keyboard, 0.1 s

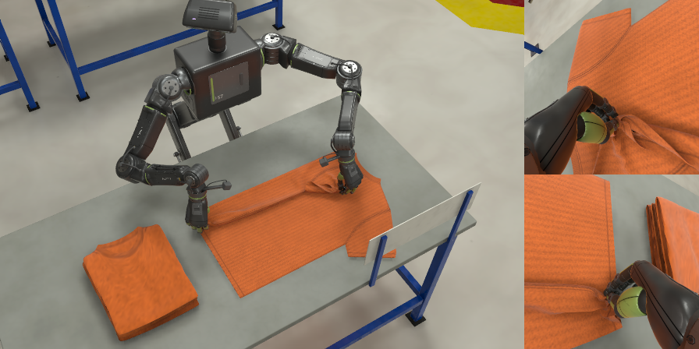R -220 1691 1194, 3 94 34, -8 34 -94, 0, tips 15 52 119, 22 56 126, 5 57 126, -12 49 121, -27 51 109. L 272 1690 1346, -22 94 26, -60 -35 72, 0, tips 17 -47 121, 22 -59 126, 4 -52 124, -12 -49 122, -28 -51 109. Base. Camera 1721, -1 77 64, 100 1 0

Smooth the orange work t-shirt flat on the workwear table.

R> s2 k1 thumb -2 -11 9 index 1 7 4 middle 0 4 3 ring 0 3 -1 little 0 2 0 L> d1 s2 k1 thumb -2 11 9 index 0 -8 5 middle 0 -4 2 ring 0 -3 0 little 0 -3 0
